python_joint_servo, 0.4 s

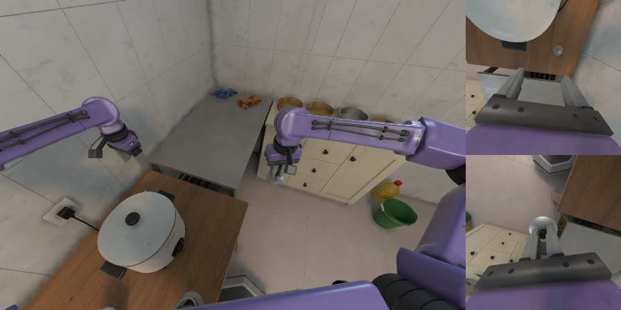R joints 123 54 62 117 -44 -98 87, 446 -198 1061, -1 0 -100, 0 100 0, 16. L joints 121 48 54 87 -40 -96 30, 564 303 1055, -1 0 -100, 50 87 0, 75. Torso joints 806. Base. Camera 136 -8 1520, 66 -8 -74, -12 -99 0
right.servo_j([2.143, 0.936, 1.084, 2.047, -0.761, -1.704, 1.523])
right.gripper.move(0.016)
left.servo_j([2.108, 0.843, 0.949, 1.521, -0.704, -1.674, 0.520])
left.gripper.move(0.075)
torso.move(0.806)
base.move(0.000, 0.000, 0.000)

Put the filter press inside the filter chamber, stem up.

right.servo_j([2.138, 0.936, 1.083, 2.041, -0.764, -1.701, 1.517])
right.gripper.move(0.009)
left.servo_j([2.099, 0.828, 0.949, 1.504, -0.701, -1.671, 0.518])
base.move(0.006, 0.000, 0.018)
